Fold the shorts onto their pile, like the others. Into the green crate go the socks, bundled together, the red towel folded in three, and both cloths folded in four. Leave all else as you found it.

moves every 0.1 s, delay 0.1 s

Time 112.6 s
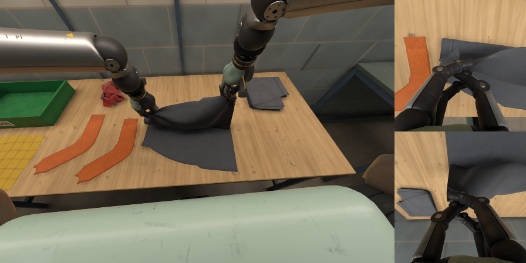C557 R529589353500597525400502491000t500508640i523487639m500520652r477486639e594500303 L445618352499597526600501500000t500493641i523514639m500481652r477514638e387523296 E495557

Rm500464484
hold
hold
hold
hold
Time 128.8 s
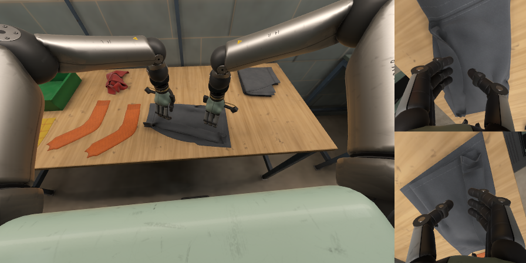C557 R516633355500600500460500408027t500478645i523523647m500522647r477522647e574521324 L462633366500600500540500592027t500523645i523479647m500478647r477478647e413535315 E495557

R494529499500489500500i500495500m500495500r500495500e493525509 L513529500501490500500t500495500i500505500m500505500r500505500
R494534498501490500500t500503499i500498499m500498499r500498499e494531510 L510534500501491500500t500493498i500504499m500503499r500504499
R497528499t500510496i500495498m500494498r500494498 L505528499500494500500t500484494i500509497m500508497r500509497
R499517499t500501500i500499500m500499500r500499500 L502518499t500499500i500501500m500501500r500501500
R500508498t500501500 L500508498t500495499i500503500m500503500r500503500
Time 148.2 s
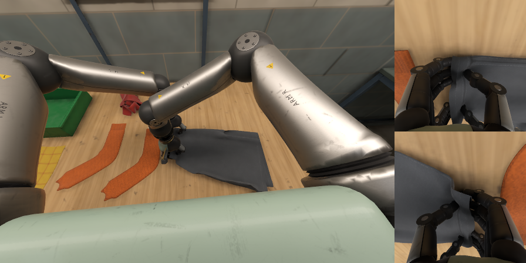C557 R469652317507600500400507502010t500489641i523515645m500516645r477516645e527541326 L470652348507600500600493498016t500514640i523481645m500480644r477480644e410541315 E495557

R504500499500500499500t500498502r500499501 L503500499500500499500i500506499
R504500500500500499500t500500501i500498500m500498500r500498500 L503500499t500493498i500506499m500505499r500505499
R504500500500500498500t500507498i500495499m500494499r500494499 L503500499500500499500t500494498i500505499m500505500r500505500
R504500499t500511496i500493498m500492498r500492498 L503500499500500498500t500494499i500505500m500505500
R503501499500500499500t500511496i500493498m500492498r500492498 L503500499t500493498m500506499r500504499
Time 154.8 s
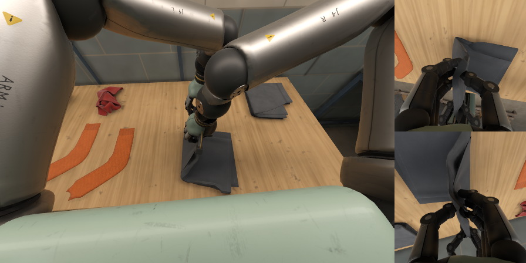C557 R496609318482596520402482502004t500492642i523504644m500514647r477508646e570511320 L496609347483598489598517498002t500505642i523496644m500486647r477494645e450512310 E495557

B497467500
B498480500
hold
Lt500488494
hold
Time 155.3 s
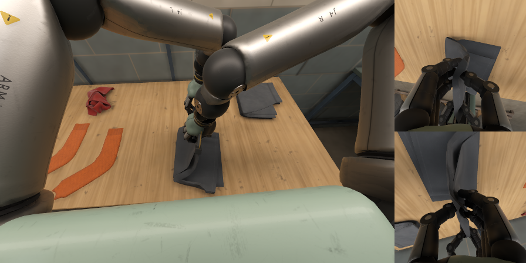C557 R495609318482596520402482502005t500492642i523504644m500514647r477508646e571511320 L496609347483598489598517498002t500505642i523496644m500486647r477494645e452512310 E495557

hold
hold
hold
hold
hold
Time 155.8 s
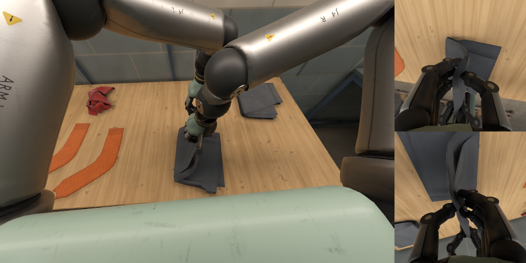C557 R496609318482596520402482502005t500492642i523504644m500514647r477508646e573511320 L496609347483598489598517498002t500505642i523496644m500486647r477494645e453512310 E495557

L498499499
hold
hold
hold
R499499499 L499499499
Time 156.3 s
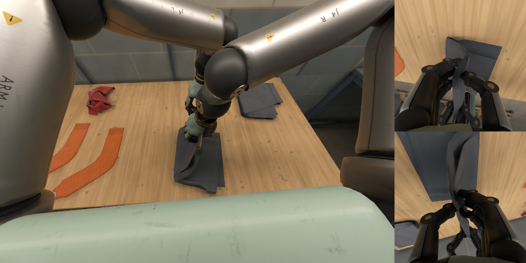C557 R496609318483596520402482502004t500492642i523504644m500514647r477508645e573511320 L497609347483598489599517498002t500505642i523496644m500486647r477494645e454512310 E495557

R498499499 L498499499 B500499500
R497499498 L496499499 B500498500
R496499498 L496499499 B500496500
R495499498 L495499498 B500495500
R494499498 L494499498 B500494500
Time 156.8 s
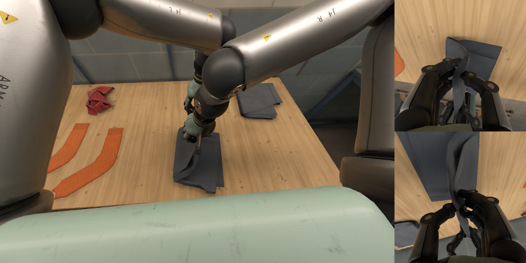C557 R495609318483596520402482502005t500492642i523504644m500514647r477508645e572511320 L496609347483598489599517498002t500505642i523496644m500486647r477494645e452512310 E495557

R493500498 L493499498 B500493499
R492500498 L491499499 B500492500
R491499498 L491499499 B500491500
R490499498 L490499498 B500491500
R489499497 L489499498 B500490500
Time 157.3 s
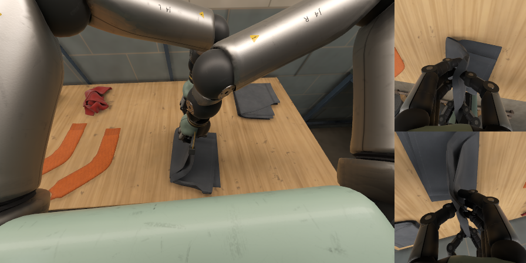C557 R490609317483596520402482502005t500492642i523504644m500514647r477508645e567511321 L491609347483598490599517498002t500505642i523496644m500486647r477494645e448511310 E495557

R488499497 L487499498 B500488500
R487499498 L487499498 B500487500
R487499498 L487499498 B500487500
R486499497 L486499497 B500486500
R484498497 L484499497 B500485500
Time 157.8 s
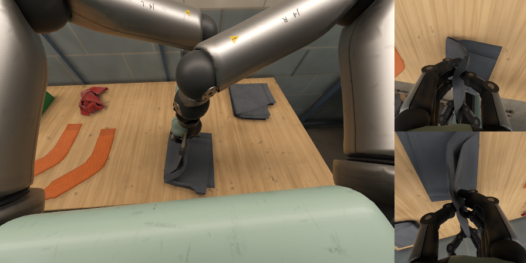C557 R483609317483596520402482502005t500492642i523504644m500514647r477508645e560511322 L484609346483598490599517498002t500505642i523496644m500486647r477494645e441510310 E495557

R485499497 L485499497 B500485499
R485499498e484498499 L484499498 B500485499
R484499498 L483500498 B500484500
R483499497 L483500497 B500484500
R483499497 L484499497 B500483500
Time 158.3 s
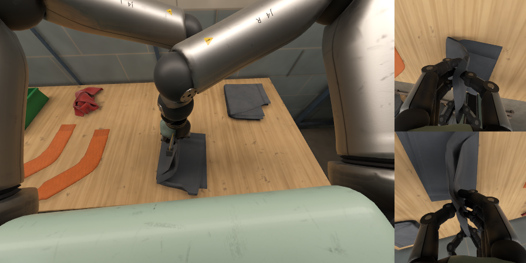C557 R475609316483596520402482502005t500492642i523504644m500514647r477507645e551511322 L476609345483598490599517498002t500505642i523496644m500486647r477495645e433509309 E495557

R483499497 L483498497 B500483500
R484499497 L484499498 B500483500
R484499497 L483499498 B500483500
R483499498 L483499497 B500483500
R483499497 L483499497 B500483500
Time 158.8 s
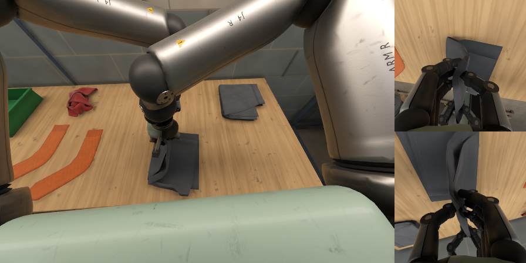C557 R465609315483596520402482502005t500492642i523504644m500514647r477507645e542512321 L466609344483598490599517498002t500505642i523496644m500486647r477495645e425508308 E495557

R484499497 L484499497 B500484500
R484499497 L483499497 B500484500
R485499498e486499495 L485499498 B500484499
R485499498 L485499498 B500484499
R487499497 L487499497 B500485500
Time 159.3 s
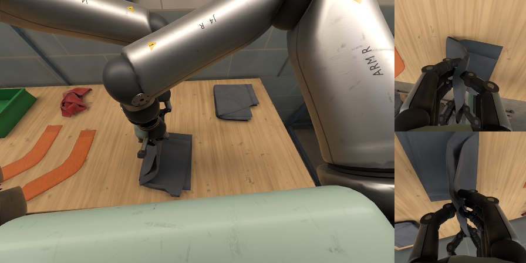C557 R456609314483596520402482502005t500492642i523504644m500514647r477507645e534512319 L457609344483598490599517498002t500505642i523496644m500486647r477495644e418507306 E495557

R486499497 L487499498 B500486500
R486499498 L486499498 B500486500
R488499498 L487499498 B500487500
R489499498 L489499498 B500488500
R490499498501500500500 L490499498 B500489500
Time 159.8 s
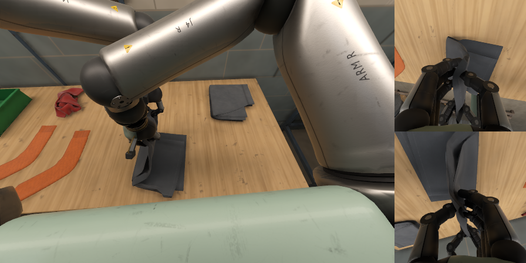C557 R449609313483596520402482502005t500492642i523504644m500514647r477507645e527512317 L450609343483598490599517498002t500505642i523496644m500486647r477495644e412506303 E495557

R491499498 L490499498 B500490500
R492499498 L492499498 B500491500
R493499498 L493499498 B500491500
R494499498 L494499498 B500492500
R495499498 L495499498 B500494500
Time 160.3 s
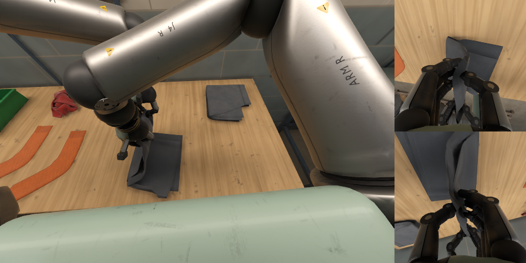C557 R444609313483596521402482502005t500492642i523504644m500514647r477507645e522513315 L444609342483598490599517498002t500505642i523496644m500486647r477495644e409506302 E495557

R496499498 L496499498 B500495500
R496499499 L497499499 B500496500
R498499499 L498499499 B500497500
hold
hold
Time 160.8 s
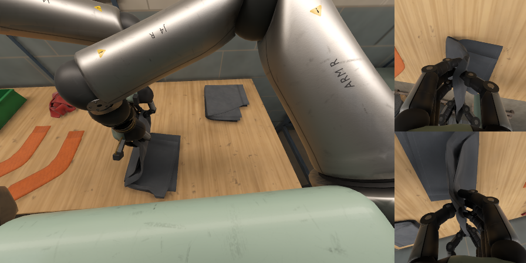C557 R441609313483596521402482502005t500492642i523504644m500514647r477506645e520514315 L442609342483598490599517498002t500505642i523496644m500486647r477495644e407506301 E495557

L501498499
hold
R501499499
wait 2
R507500499500500501500 L506500499500500501500
R513501499500500503500 L513501499500500503500
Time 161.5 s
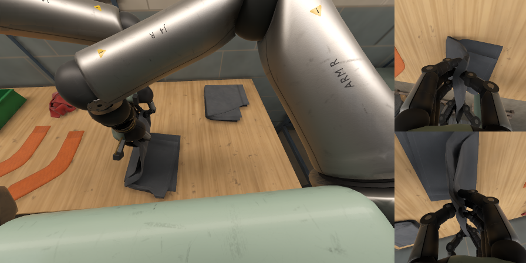C557 R442609313483596521402482502005t500492642i523504644m500514647r477506645e521514315 L442609342483598490599517498002t500505642i523496644m500486647r477495644e407506301 E495557

R521502499500500505500 L521503499500500505500
R526504499500500506500 L527505499500500506500e535499511
R528507499500500506500 L528508499500500507500e543497510
R527510498500500506500 L526509499500500507500e542502511
R524513498500500506500 L523512499500500506500e537509512
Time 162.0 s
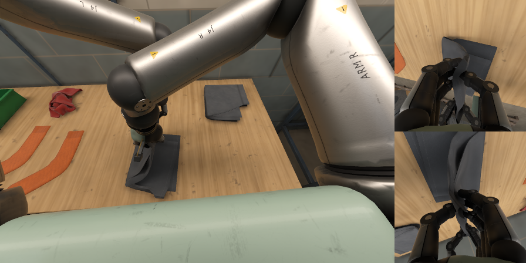C557 R453612313473594521404473502004t500493642i523504644m500514647r477506645e534515321 L454612342473596490596527498001t500505642i523496644m500486647r477495644e422505306 E495557

R522516498500500506500 L521516499500500506500
R520519498500500506500 L520519499501500506500
R518520498500500506500 L519520499501501505500
R518521498500500506500 L518520499500501505500
R517522498499500506500e527521507 L516520500501500506500
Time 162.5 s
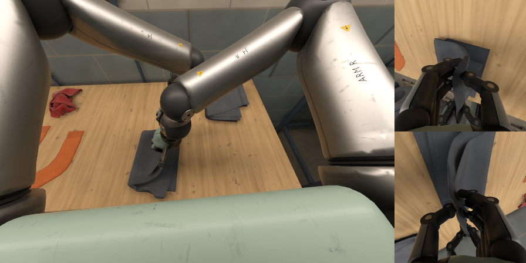C557 R464622313463590521408462502004t500493642i523504644m500514647r477506645e549524327 L465622342462592490593538498001t500505642i523496644m500486647r477495644e440512311 E495557

R516522498498499506500 L516522500501500507500
R515522498498499506500 L515522499501500507500
R513523498498499507500 L514523499502501506500
R512524498498498507500m500486495 L511524500502501506500
R510525498499499506500 L509525500501500506500
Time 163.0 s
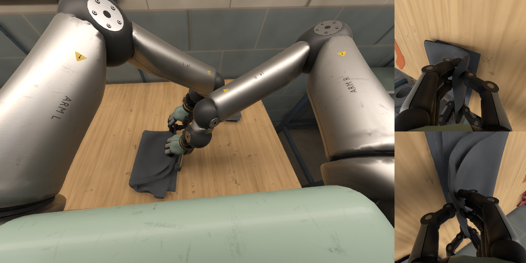C557 R472635313452586518413451502004t500493642i523504644m500515647r477507645e565538330 L473635342451587491587549498001t500504642i523496644m500485647r477495644e458524314 E495557

R507525497499499505500 L508524499501500505500
R504519497e516523497 L505518499m500514495
R501512498500500502500e509513499 L501511500500500501500
R499505498e503504499
hold
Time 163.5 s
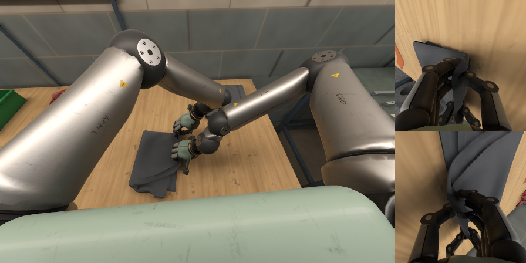C557 R475645313447583517416445502004t500493642i523504644m500514648r477507645e576552329 L475645342446583491584554498001t500504642i523496644m500485648r477495644e469536314 E495557

hold
hold
R499500498499499499500 L499500499501500499500
R499501498499499497500 L499500499500500497500
R499501498499500495500t500508497i500499500m500489496r500497499 L499500500500500495500t500494497i500502499m500511496r500501499
R500500498499500494500t500499500i500504501m500494498r500502500 L500500500501501494500t500502501i500497501m500506498r500497501
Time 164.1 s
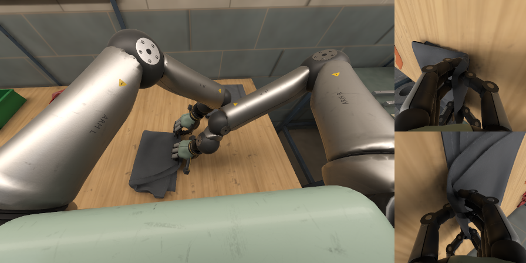C557 R475645313448584516415447502004t500493642i523504644m500514648r477507645e575551329 L476645342447584492585553498001t500504642i523496644m500486648r477495644e468536314 E495557

R501500498499499493500t500492502i500509502m500500499r500507501 L500500499501501494500t500511503i500490502m500500499r500491502
R501501499499499493500t500493502i500507501m500498499r500505501 L501500499500500493500t500509503i500493502m500503499r500494502
R502501500499499493500t500490502i500509501m500502499r500507501 L501500499500500493500t500512502i500491501m500499499r500492501
R502500500499500493500t500493502i500504501m500501499r500505501 L502501498500500493500t500507502i500497501m500499500r500497501
R502500500499500493500t500492501i500505500m500504499r500508501 L503501498501500493500t500506500i500496500m500496500r500495500
